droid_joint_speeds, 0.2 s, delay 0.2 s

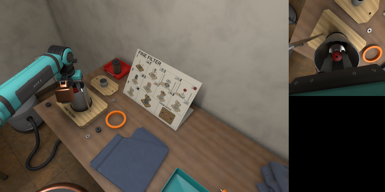R joints -19 -1 99 0 82 160, 614 191 977, 0 0 -100, 64 -77 0, 28. Base. Camera 281 -432 1654, 56 33 -76, 52 -85 1

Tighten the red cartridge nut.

[0.00, 0.01, 0.00, -0.01, 0.00, -1.97, 0.61, 0.000, 0.000, 0.00]
